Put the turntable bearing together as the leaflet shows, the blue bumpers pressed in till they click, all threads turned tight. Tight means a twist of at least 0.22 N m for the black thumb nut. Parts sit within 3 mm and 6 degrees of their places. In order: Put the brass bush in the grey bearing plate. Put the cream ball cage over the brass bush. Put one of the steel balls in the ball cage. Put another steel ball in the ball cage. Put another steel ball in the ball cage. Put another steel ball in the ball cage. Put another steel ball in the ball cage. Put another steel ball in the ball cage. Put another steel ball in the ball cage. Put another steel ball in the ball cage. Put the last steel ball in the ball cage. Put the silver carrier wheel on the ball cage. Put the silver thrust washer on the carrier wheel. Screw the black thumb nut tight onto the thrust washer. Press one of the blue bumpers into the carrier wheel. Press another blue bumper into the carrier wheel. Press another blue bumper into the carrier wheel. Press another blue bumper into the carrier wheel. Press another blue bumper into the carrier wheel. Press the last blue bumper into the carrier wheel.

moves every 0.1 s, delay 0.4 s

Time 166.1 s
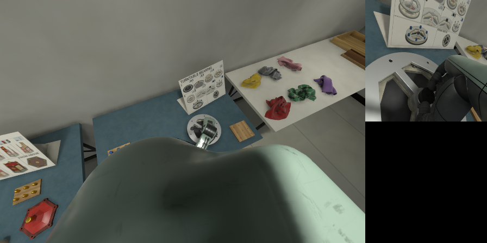C562 R539713346499600500536501593015t521532628i523578629m508553586r487549577e490664242

R500500499500517500500t507520491m500500496r500501497
R500500499500517500500
R500500499500517500500t508520491m500501497r500501497
R500501499499517500500
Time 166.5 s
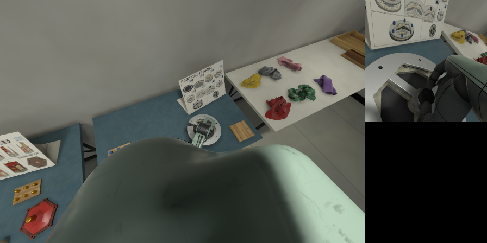C562 R539713346500600500558500581013t518533629i526578630m508553581r487549573e489664241

R500501498499517500500
R500501498499518501500i504480489r499501498
R500501498499518501500
R499501499499517500500
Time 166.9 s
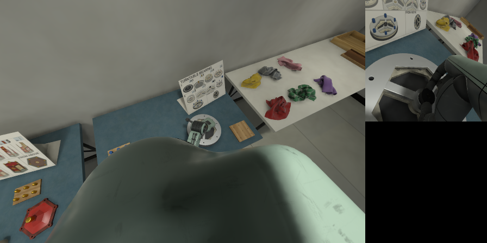C562 R538713346500600501577499564014t517533629i523578631m508554577r487550570e490664241

R499501499499518500500
R499501499499518501500t510520490r500501500
R499501499499517501500
R499501498499511501500
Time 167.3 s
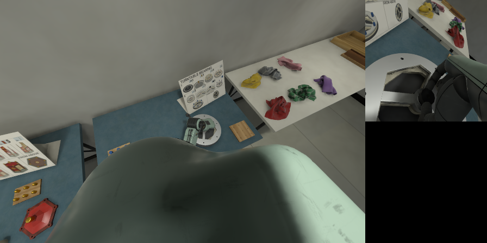C562 R538713346500600501590500543014t517533629i524578631m508554576r486551567e491664245

hold
Rt512520490
hold
Rt510516494i502484493
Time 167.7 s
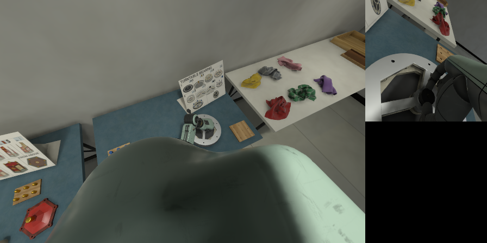C562 R538713346500600501598500522014t516534629i524578631m508554576r486552567e492664250

Rt503505498i500494498
R499502499t500499500i499500500
Ri499501500
R499500500t500498500i500501500
R500499500t500498500i500501500
R500497500t500496501i500503500
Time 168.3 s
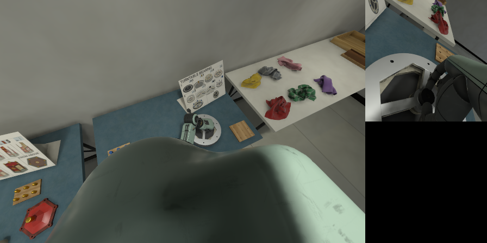C562 R538712346500600500598500521014t516533629i525578631m508554576r486552567e492664251

R500488500t502494500i499507499m500499504r500498503
R500479500t504496500m500500507r501497507
R500477500t505498499i499503499m500500507r501497508
R500479500t504500500i499500500m500500507r500498507
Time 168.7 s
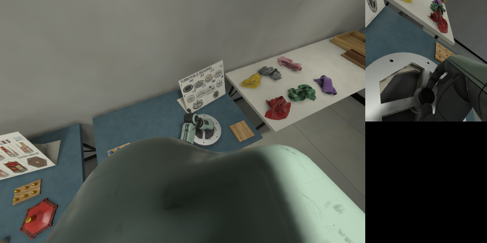C562 R538713345500600500598500519017t516532629i524580631m508554576r486552567e492664251

R500487501m499499506r500500505
Rm499499505r500500504
Rt501500500
hold
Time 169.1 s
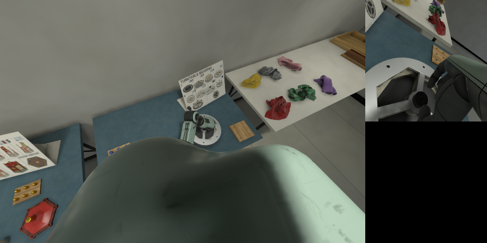C562 R538705345500600500598500519025t519526629i523587630m508554582r487549573e493664252

R499500500t501502500i500499500
R491500500500496500500t500505500i500495500
R482500500500492500500t500505500
R473500500500488500500i500495500
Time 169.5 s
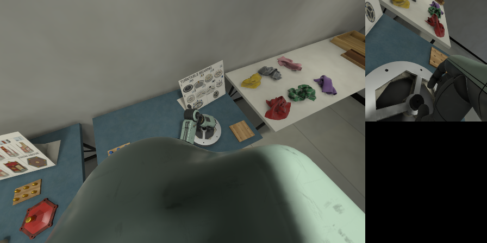C562 R538702345499600500598501519024t522526629i523586630m507552589r487548579e493664253

R466500501500485500500t500502500i500498500
R463500501501483500500t500498500i500499500
R462500500500483501500t501502498i501495498m500500499r500500499
R461500501500483501500t500499500i500499500m500500501r500500501
